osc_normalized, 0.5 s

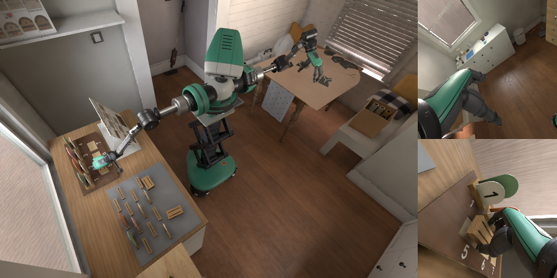R -151 -854 56, -57 -7 -82, -1 -100 9, 30, tips 15 15 124, 15 75 125, 6 45 63, -10 43 56, -22 42 51. L 343 392 592, 0 0 -100, -100 0 0, 96, tips 15 12 123, 21 -106 124, 4 -106 125, -13 -107 122, -28 -104 102. Base. Camera 782 -745 1268, -46 41 -79, 60 79 6

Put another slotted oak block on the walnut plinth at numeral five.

[-0.002, -0.005, -0.012, -0.014, -0.001, 0.000, 0.69, 0.000, 0.000, 0.000, 0.000, 0.000, 0.000, 0.000, 0.000, 0.000, 0.000, 0.000, 0.000, 0.000, 0.000, 0.000, 0.000, 0.000, 0.000, 0.000, 0.000, 0.000, -1.00, 0.000, 0.000, 0.000, 0.000, 0.000, 0.000, 0.000, 0.000, 0.000, 0.000, 0.000, 0.000, 0.000, 0.000, 0.000, 0.000, 0.000, 0.000]
